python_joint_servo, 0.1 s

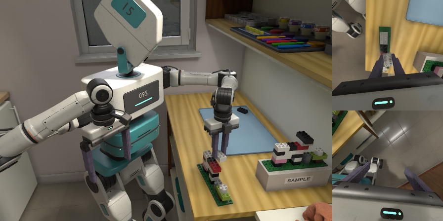R joints 105 73 -69 133 -61 112 -114, 278 -290 262, 0 0 -100, 0 -100 0, 128. L joints 90 32 -82 101 -88 98 -139, 448 118 150, 0 0 -100, 47 88 0, 30. Torso joints 339. Base. Camera 822 -655 775, -58 68 -45, 77 64 -2
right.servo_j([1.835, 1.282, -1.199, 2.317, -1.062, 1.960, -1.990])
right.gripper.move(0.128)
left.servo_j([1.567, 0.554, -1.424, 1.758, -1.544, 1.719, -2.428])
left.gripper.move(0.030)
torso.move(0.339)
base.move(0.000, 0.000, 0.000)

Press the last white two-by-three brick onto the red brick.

right.servo_j([1.836, 1.279, -1.199, 2.317, -1.061, 1.960, -1.987])
left.servo_j([1.557, 0.480, -1.435, 1.703, -1.564, 1.698, -2.560])
left.gripper.move(0.020)
